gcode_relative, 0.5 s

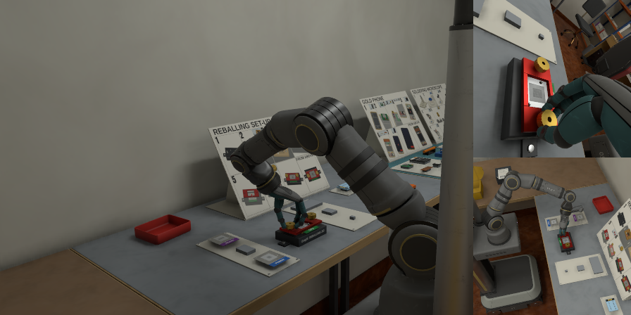R 453 -115 49, 0 0 -100, -60 -80 1, 17, tips 9 24 104, 19 53 105, 3 55 105. Base. Camera -260 732 487, 71 -67 -23, -69 -72 -5

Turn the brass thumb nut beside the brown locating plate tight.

G91 G1 X-0.3 Y0.1 Z0.2 A0.0 B0.0 C0.0 S26.3
M100 (thumb) -9.0 -23.5 5.0
M100 (index) 1.3 14.2 3.3
M100 (middle) -0.2 12.7 2.2
